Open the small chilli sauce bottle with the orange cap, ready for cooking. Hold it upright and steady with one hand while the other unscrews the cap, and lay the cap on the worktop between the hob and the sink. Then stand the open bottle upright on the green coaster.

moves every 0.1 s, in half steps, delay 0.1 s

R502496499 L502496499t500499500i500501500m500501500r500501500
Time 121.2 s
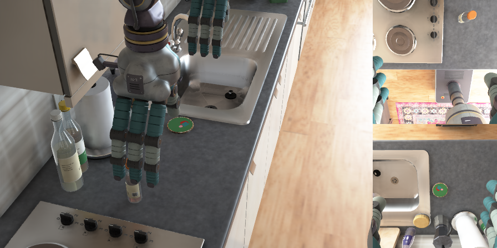C537 R518664586500600500469500405202t500381732i537616735m500616735r463616735e624546565 L479663454500600501531500595202t500620732i537383734m500383734r463383734e580540421

Rt500506500i500494500m500494500r500494500 L502496499500502500500t500494500i500506500m500506500r500506500
R501500494497502499500t500511500i500489500m500489500r500489500 L503498501500504500500t500488500i500512500m500512500r500512500
R499502491496504500500t500511500i500489500m500489500r500489500 L507498503500510500500t500489500i500512500m500512500r500512500
R496504491494506499500t500509499i500489499m500489499r500489499 L508500505500516500500t500491500i500511500m500511500r500511500
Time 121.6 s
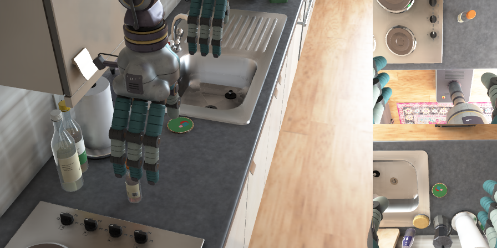C537 R518664585501600499468499405190t500389733i537607735m500607735r463607735e624546565 L479663455500600501533500594189t500611732i537393735m500393735r463393735e580540421

R494506487492510498500t500507499i500489499m500489499r500489499 L508498509500524500500t500493500i500511500m500511500r500511500
R490510485487514499500t500506500i500489500m500489500r500489500 L508500512500530500500t500494500i500511500m500511500r500511500
R488512482484516498500t500507500i500488500m500488500r500488500 L510500515500538500500t500494500i500511500m500511500r500511500
R486516475482518498500t500508500i500487500m500487500r500487500 L513502516500544500500t500493500i500511500m500511500r500511500
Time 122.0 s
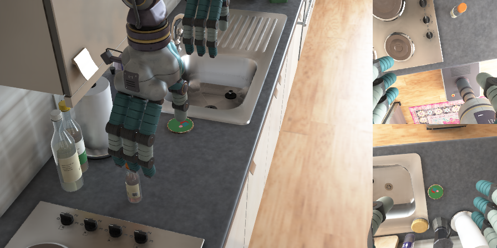C537 R516667582501600492460493409167t500398732i537594734m500594734r463594734e621548566 L480664457500600500551500586167t500602733i537407735m500407735r463407735e580540420

R483518470477520498500t500508500i500488500m500488500r500488500 L516500518500550500500t500492500i500511500m500511500r500511500
R481522467475524497500t500509499i500488500m500488500r500488500 L517502520500556500500t500491499i500511500m500511500r500511500
R480526465473526499500t500509499i500488500m500488500r500488500 L518502524500564500500t500491499i500511500m500511500r500511500
R477530460472528497500t500510500i500488500m500488500r500488500 L520504527500570500500t500490499i500512500m500512500r500512500
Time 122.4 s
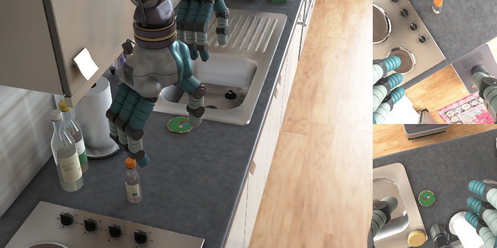C537 R512671575502597476445480419142t500408732i537578734m500578734r463578734e616554570 L483665461499600500581500558143t500592732i537421735m500421735r463421735e580540418

R477530460469530496500t500511500i500488500m500488500r500488500 L520504527500574500500t500490500i500512500m500512500r500512500
R476532459467532497500t500512500i500488500m500488500r500488500 L520504527502574499500t500489500i500512500m500512500r500512500
R476532459468532499500t500512500i500488500m500488500r500488500 L518504529501574497500t500489500i500512500m500512500r500512500
R477532458468532499500t500512500i500489500m500489500r500489500 L520506527499574498500t500489500i500512500m500512500r500512500
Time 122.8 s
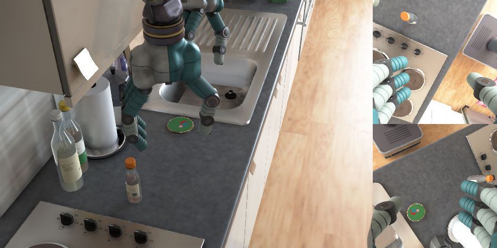C537 R506679566497589455428467439114t500420732i537563734m500563734r463563734e611562575 L487667467499600501600501505117t500581732i537435735m500435735r463435735e580541417

R477532458467532497500t500511500i500495500m500495500r500495500 L520506527500574500500t500489500i500505500m500505500r500505500
R478534459467534497500t500512500i500496500m500496500r500496500 L520504527500574500500t500489500i500505500m500505500r500505500
R479534456468534499500t500512500 L520504527500574500500t500488500
R479534456468532499500t500512500 L520506527502576499500t500488500i500503500m500503500r500503500
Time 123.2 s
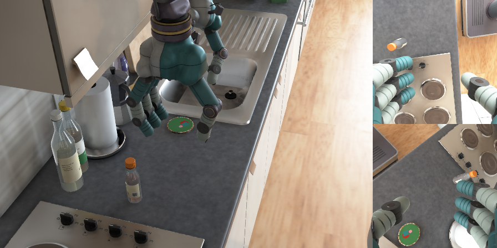C537 R500686556488578438415460467093t500434732i537555734m500555734r463555734e609569582 L490669474499600500586500449096t500568732i537444735m500444735r463444735e579542416

R478534459468532499500t500507499i500495499m500495499r500495499 L520506527502576499500t500497500i500502500m500503500r500503500
R477536458467534497500t500501500i500499500m500499500r500499500 L519508526500574500500t500488499i500508499m500508499r500508499
R479536456468534499500t500503500i500499500m500499500r500499500 L520508527500574500500t500496500i500501500m500501500r500501500
R481536455468534499500t500502501i500502501m500502501r500502501 L519508526500574500500t500492499i500503499m500503499r500503499
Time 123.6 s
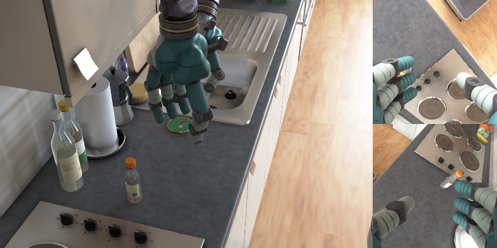C537 R494694547474563427409459497082t500442732i537552734m500552734r463552734e609576589 L494671480500600500544500410080t500558732i537449734m500449734r463450734e577543415

R482536457468534499500t500502500 L520506527500576500500t500500501i500497500m500496500r500496500
R482538457467532497500i500501500m500501500r500501500 L520508527500576500500t500501500m500497500r500497500
R482540457469532496500 L518508529502574499500
R481540455469534496500 L517508527502574499500
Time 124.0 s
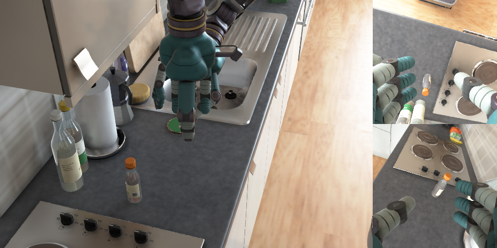C537 R489702538457546422411464528082t500444732i537554735m500554735r463554735e610586597 L498673487500600500487500401081t500556732i537447734m500447734r463447734e574545414

R481540455470534498500e506578546 L518510524502576499500
R482542457470534498500e507590548 L521512525500576500500
R483542459470534498500e514602551 L519512526500574500500
R484542460469534496500 L516510525502572499500
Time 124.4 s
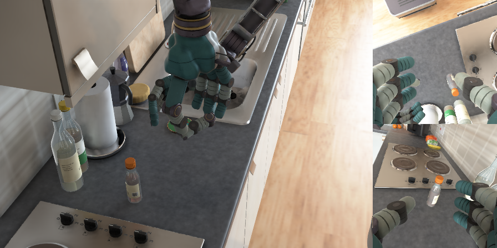C537 R483711529440531426420477555082t500444732i537554734m500554734r463554734e611601606 L502676492500600499434499425082t500557732i537447734m500447734r463446734e571547414

R484542460470532498500 L517510522502570499500
R485538462473530499500 L516512521503566501500
R488536467475526497500 L515514519503560501500
R492534472479524497500 L513512516502554499500
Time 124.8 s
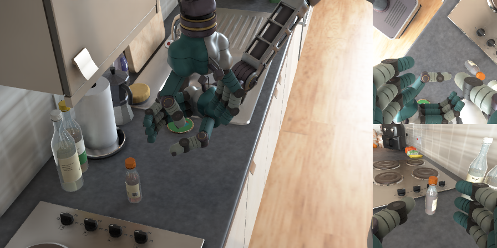C537 R478719521426518436434493574082t500444732i537554734m500554734r463554734e615625615 L505679498500600500405500468082t500557732i537447734m500446734r463446734e567550414

R492532477487518499500 L510512512500548500500
R493528478 L508512509500542500500
R492522481498502501500 L509510506502536499500
R496522486 L506510501502530499500
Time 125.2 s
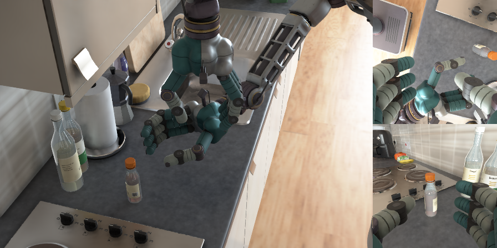C537 R475726517420514442441500581082t500444732i537554734m500554734r463554734e617643618 L507682501500600499400500504082t500557732i537447734m500446734r463446734e564553414

R496518491 L504508502503526501500
R497512492 L503506501501520502500
R500506496 L503502498500514500500
R501504497 L503500498500508500500
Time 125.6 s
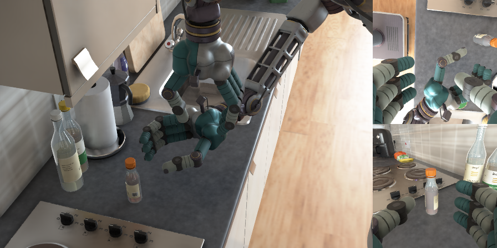C537 R474731516420514442441500581082t500444732i537554734m500554734r463554734e614648616 L507684502500600499403500523082t500557732i537447734m500446734r463446734e562555414

L502498499502504499500
L502498499
hold
hold
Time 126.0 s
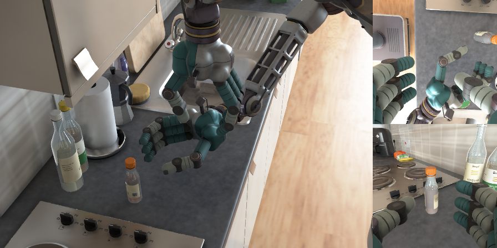C537 R474731516420514442441500581082t500444732i537554734m500554734r463554734e614648616 L507685502500600500403500525082t500557732i537447734m500446734r463446734e562556413

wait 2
R502496496
R504494495 L504494495
hold
R503494498
hold
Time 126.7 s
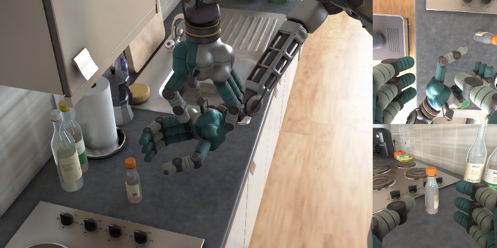C537 R474731515420514442441500581082t500444732i537554734m500554734r463554734e614648616 L507684502500600500403500525082t500557732i537447734m500446734r463446734e562555413

hold
R495502492t500502500i500498500m500498500r500498500 Lt500498500i500502500m500502500r500502500
R486508483t500508500i500492500m500492500r500492500 Lt500492500i500507500m500507500r500508500
R473518470t500512500i500488500m500488500r500488500 Lt500488500i500512500m500512500r500512500
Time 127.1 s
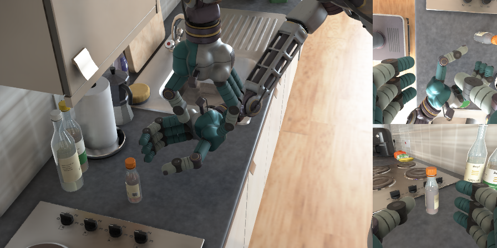C537 R473731514420514442441500581080t500444732i537553734m500553734r463553734e614648616 L507684502500600500403500525080t500556732i537448734m500447734r463447734e562556413

R461528461500500500500t500512500i500488500m500488500r500488500 Lt500488500i500512500m500512500r500512500
R453532454t500503500i500498500m500498500r500498500 Lt500488500i500512500m500512500r500512500
R453530457t500513497i500494499m500494499r500494499 Lt500497500i500501500m500501500r500501500
R460522464t500504500i500497500m500497500r500497500 Lt500488497i500505499m500506499r500506499
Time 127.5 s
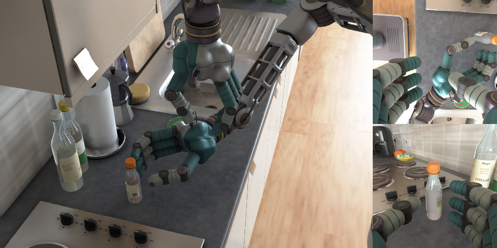C537 R464738506421513441440500580059t500455732i537542734m500542734r463542734e606655609 L507684502500600500403500525052t500542732i537462734m500462734r463462734e562555413

R469514470502502499500t500509498i500494499m500494499r500494499 Lt500496500i500504500m500504500r500504500
R478508481t500498501i500499500m500499500r500499500 Lt500496500i500504500
R487502487 Lt500499500i500501500m500501500r500501500
Ri500501501m500501501r500501501 L502496499t500487496i500506498m500506498r500506498
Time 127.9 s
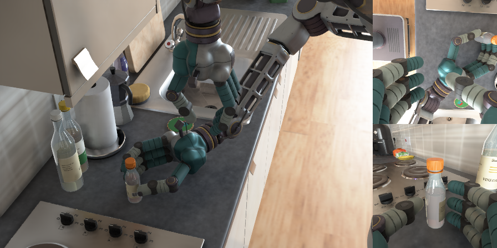C537 R458742500421513441440500580048t500461731i537538734m500538734r463538734e599660603 L507684501500600500403500525043t500537731i537465734m500465734r463466734e562555413

R502496499 Lt500498500i500501500m500501500r500501500
Lt500493498i500504499m500504499r500504499
R502496499t500502500i500497500m500497500r500497500 Lt500506502i500498501m500498501r500498501
Rt500504501i500495500m500495500r500495500 Lt500505502i500498501r500498501
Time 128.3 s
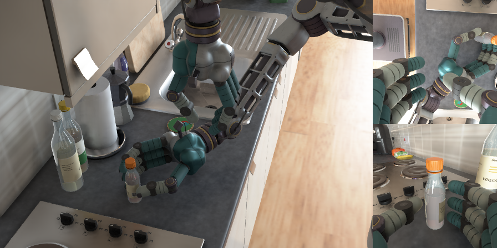C537 R457742500420514441441500581051t500459731i537539735m500539735r463539735e598661602 L507684501500600500403500525034t500531730i537468733m500468733r463469733e562555413

Ri500495500m500495500r500495500 Lm500498501
Rt500504500i500495500m500495500r500495500
Rt500506500i500495500m500495500r500495500
Rt500506500i500495500m500495500r500495500
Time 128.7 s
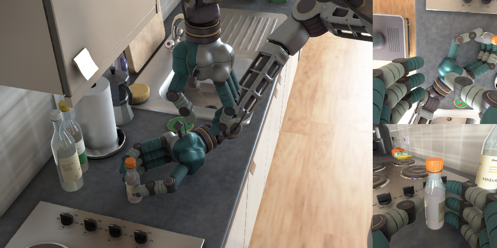C537 R457742500420514441441500581041t500463732i537533735m500533735r463533735e598661602 L507684501500600500403500525041t500535732i537466734m500467734r463467734e562555413

Rt500501500i500495500m500499500r500495500
Ri500499500r500500499
Rt500512496i500495498m500493498r500494498
Rt500525491i500490496m500487496r500489496
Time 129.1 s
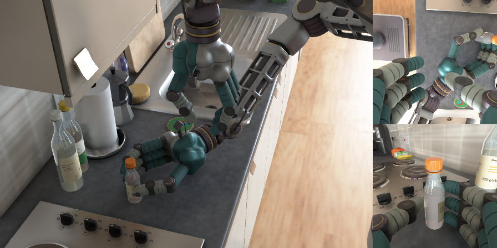C537 R457742500420514441441500581040t500464733i537529735m500532735r463531735e598661602 L507684502500600500403500525041t500536732i537466734m500466734r463467734e562555413

Rt500533487i500485495m500483495r500484495
Rr500484495
Rt500530488i500485495m500483494
Rt500529488
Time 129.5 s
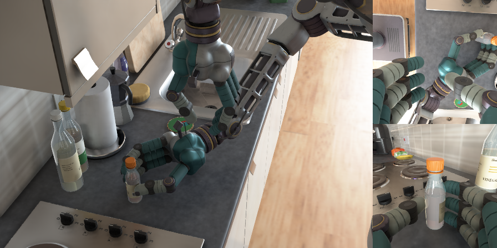C537 R457742500420514441441500581035t500468731i537529734m500531735r463530734e598661602 L507684501500600500403500525041t500536732i537466734m500466734r463467734e562555413

hold
hold
R506490501 L499498503
R510484505 L495500510500502500500
R521476517 L488504522500504500500
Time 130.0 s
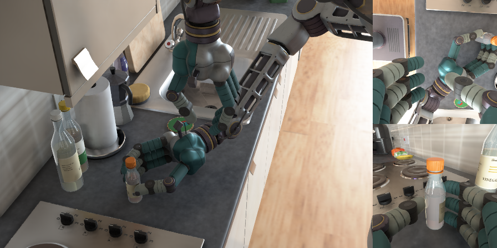C537 R458741500420514441441500581035t500468731i537529734m500531735r463530734e599661603 L507684502500600500403500525041t500536732i537466734m500466734r463467734e562556413

R536472529 L480508532498506501500
R552474543e539478534 L474514545498506501500
R563478552e549478540 L468518557501508502500
R569488558 L463526560501510502500
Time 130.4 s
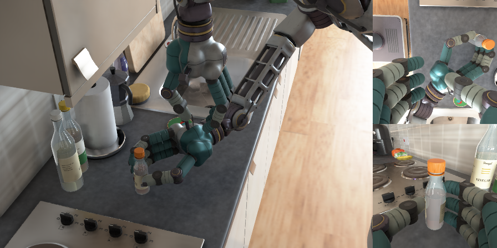C537 R464737507420514442442500581034t500468731i537529734m500531735r463530734e605656609 L502687509501600499404501529041t500536732i537466734m500466734r463466734e557561419

R567494556 L458530560502510503500
R563500550 L460538559502510503500
R557504544 L464542554502510503500
R548508538 L470546546502508506500
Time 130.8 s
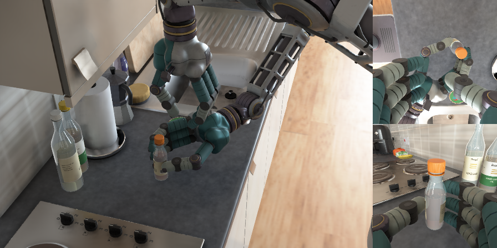C537 R478737519420515442442500581034t500468731i537529734m500531735r463530734e617650617 L493693522502600499407502536041t500536732i537466734m500466734r463466734e548572432

R540512529 L477546534502508506500
R530514521 L485542521503506505500
R520512513 L491536508503506505500
R513512506 L497524499
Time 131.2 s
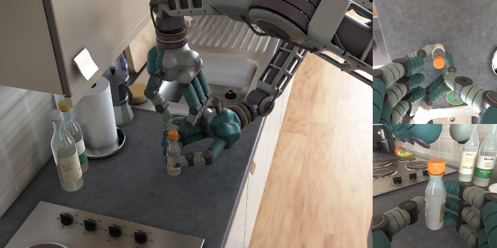C537 R487740527420514442441500581034t500468731i537529734m500531735r463530734e623649621 L488704530502600498409502541041t500536732i537466734m500466734r463466734e543582441

R508508502 L501512497
L502504496
L501498497503500501500
hold
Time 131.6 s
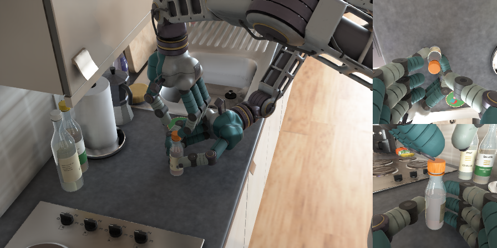C537 R488741528420513441441500581034t500468731i537529734m500531735r463530734e624650621 L487708531500600499410500543041t500536732i537466734m500466734r463466734e543583441

L501496497
L503498498t500498500i500502500m500502500r500502500
L503504498i500501500m500501500r500501500
L503510501t500490497i500505499m500505499r500505499
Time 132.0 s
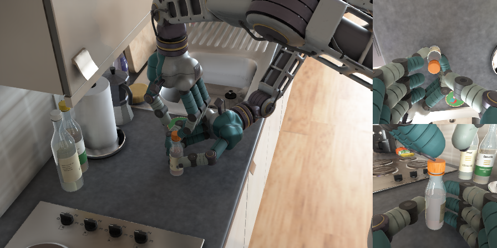C537 R488741528420513441441500581034t500468731i537529734m500531735r463530734e624650621 L487708531500600500410500543040t500535732i537466734m500467734r463467734e543583441

L503520501t500500501i500499500m500499500r500500501
L504526502t500493498i500504499m500504499r500504499
L504528500t500503502i500501501m500500501r500500501
L503522498t500497499i500502500m500502500r500503499
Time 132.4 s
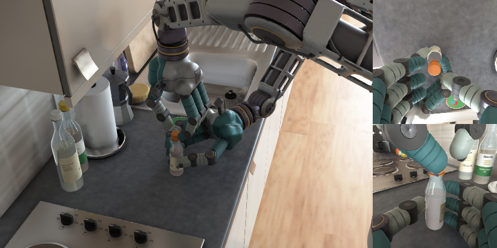C537 R488741528420513441441500581034t500468731i537529734m500531735r463530734e624650621 L488713532500600500410500543034t500531731i537469734m500469734r463469735e542586442

L502514496t500501501i500500501m500500501r500501500
Rt500527489i500484494m500482494r500484494 L501506497t500497501i500504500m500504500r500505500
Lt500497501m500504500
L502498499t500496500i500505500m500505500r500504500
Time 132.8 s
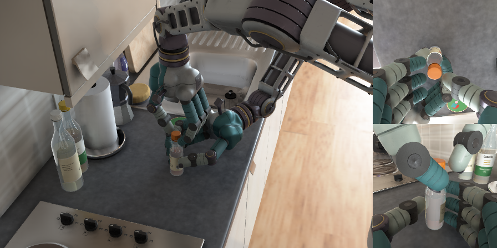C537 R488741528420513441441500581034t500468731i537529734m500531735r463530734e624650621 L488717532500600500410500543031t500530731i537471735m500471735r463472734e541587442

Lt500495500i500504500m500504500r500505500
Lt500495500i500504500m500504500r500505500
L502496496t500495500i500505500m500505500
Lt500495500i500505500m500505500r500505500
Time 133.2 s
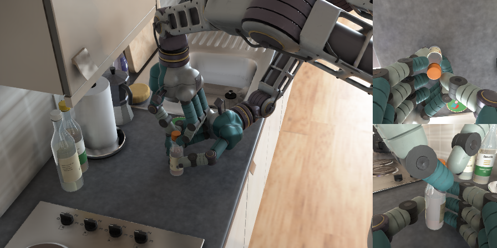C537 R488741528420513441441500581034t500468731i537528734m500531734r463530734e624650621 L488717532500600500410500543020t500525732i537476734m500476734r463478734e541587443

Lt500495500i500505500m500505500r500505500
Lt500501500i500505500m500500499r500505500
Lt500501500i500505500m500499500r500505500
Li500501500r500505500
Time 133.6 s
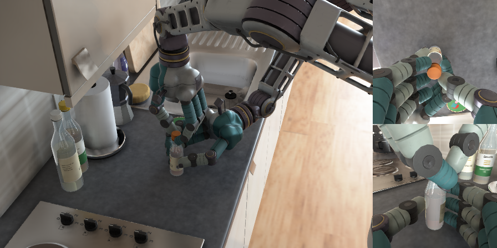C537 R488741528420513441441500581034t500468731i537528734m500531734r463530734e624650621 L488717532500600500410500543014t500522732i537482735m500479735r463483734e541587442

Li500499500r500505500
Lr500505500
Lt500489496i500507498m500506498r500504498
Lt500478491i500513496m500512496r500508496
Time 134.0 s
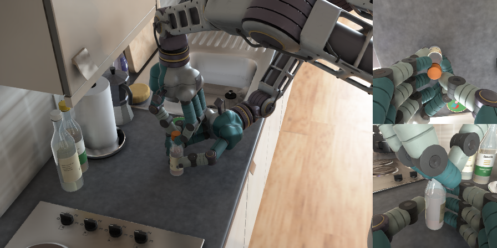C537 R488741528420513441441500581034t500468731i537528734m500531734r463530734e624650621 L488717532500600500410500543016t500523732i537482735m500478735r463489735e541587442

Lt500475488i500515494m500514495r500509495
Li500515494
Lt500475488i500517493m500515494r500506497
L501500497500494500500
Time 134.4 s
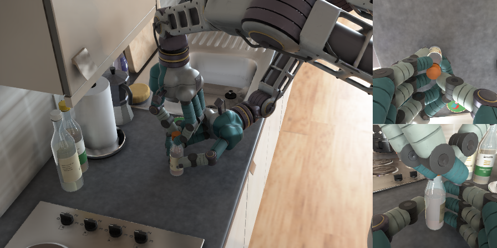C537 R488741528420513441441499581034t500468731i537528734m500531734r463530734e624650621 L488717532500600500410500543009t500517730i537484735m500480734r463498730e541587443

R502504499 L499504498500488500500i500518493m500517494r500503499
R502506499 L499506498501480502500
L499506498501474502500e495512503
L498506497503470501500
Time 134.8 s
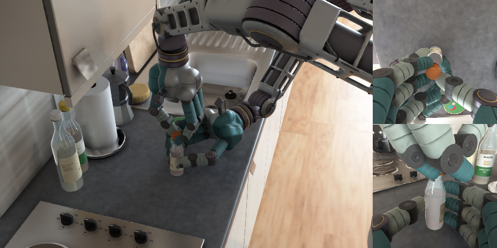C537 R488741528420513441441499581034t500468731i537528734m500531734r463530734e624650621 L488717532500600499406500535008t500516730i537484734m500480734r463502728e541588444

L495506496503466501500
L495506496503462501500
L496506498503456501500
L495504496503450501500
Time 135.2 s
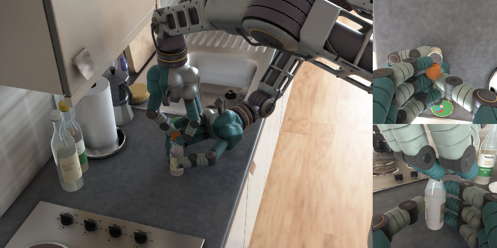C537 R488741528421513441440499580034t500468731i537528734m500531734r463530734e623650621 L487718532500600499401500512005t500515730i537484734m500482734r463502728e541588445

L495504496501444502500
L494504494501436502500
Rt500526491r500482495 L493504493503426501500
L492502488503414501500
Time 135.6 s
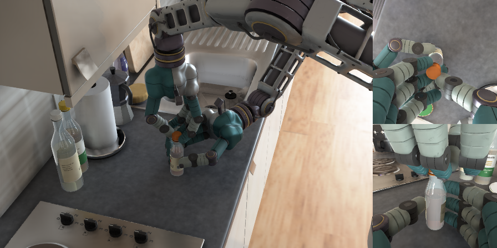C537 R489741528421513440440499580034t500469730i537528734m500531735r463531734e623649621 L485718532500600499404500473004t500515730i537484735m500483734r463502728e543586448

L493502485501404502500t500479490i500520492m500513494
R500504500 L495500484499398503500i500521491
L496496483499398503500
R501502497 L498494482501398502500
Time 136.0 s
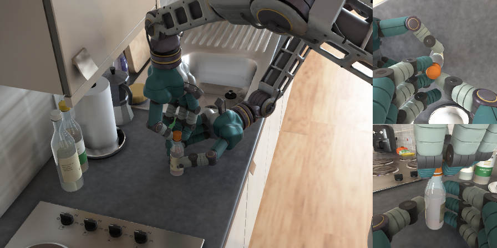C537 R489741528420513441440499580034t500468731i537528734m500531734r463530735e624650621 L483717530501600500443500418004t500515729i537483735m500483733r463502728e546583451

R501502497 L502492482501398502500
L505492482498400501500
L508492483498400501500
L510492486498400501500
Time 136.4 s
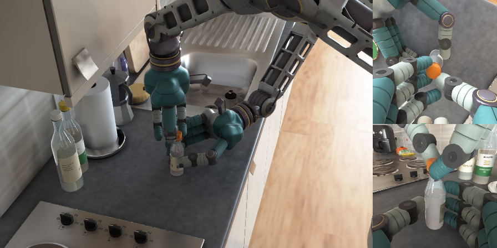C537 R488741528420513441441500580034t500468731i537528734m500531734r463530735e624650621 L482717527500600500516500401004t500515729i537483735m500483733r463502728e550577454

L511492488500402500500i500522490
L512492490500402500500
L515492490500402500500
L515492493498402501500
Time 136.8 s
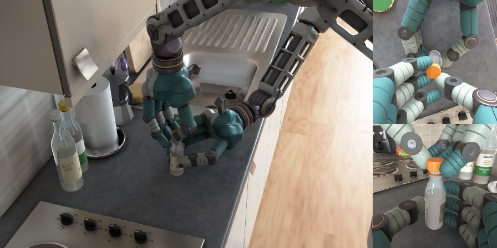C537 R488741528420513441441500580034t500468731i537528734m500531734r463529735e624650621 L485717524500600501585500447004t500515729i537483735m500483733r463502728e557571460

L517492496497402499500
L516492499499400498500
L516492502500400500500
L514492503498402501500
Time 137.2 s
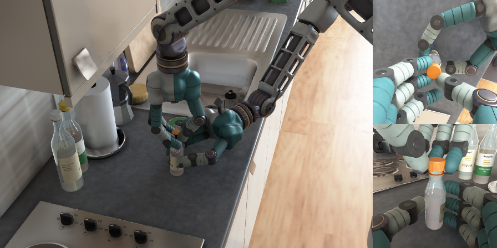C537 R488741528420513441441500580034t500468731i537528734m500531734r463529735e624650621 L487717524500600500599500511004t500515730i537483735m500483733r463502728e562568466

L513492506498402501500t500479490i500523489m500513495
L511492510499402498500
L508492509499402498500
L507492510500402500500i500522490
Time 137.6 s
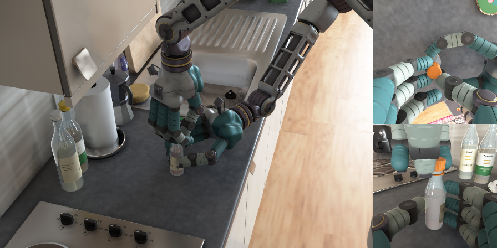C537 R488741528420514441441501580034t500468731i537528734m500531734r463529735e624649621 L490717526500600500565500576004t500516730i537483735m500483733r463502728e569567476

L505492511498404501500
L504492509498412501500
L501492509500424500500
L498498504500442500500
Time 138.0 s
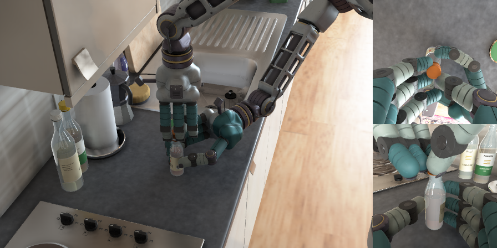C537 R488741528420514441441500581034t500468731i537528734m500530734r463529734e624649621 L491716529500600500499500600004t500515730i537483735m500483733r463502728e575569485

L498496501498460501500i500523489
L501494497498480501500
L501488497
L501488497
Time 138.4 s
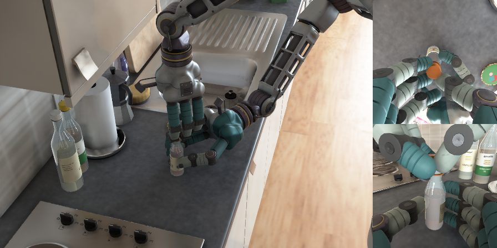C537 R488741528420514441441500581035t500468731i537528734m500530734r463529734e624650621 L490715530501600500466500594004t500515730i537483735m500483733r463502728e578571490

L501488497
Lt500480491i500524489
hold
hold
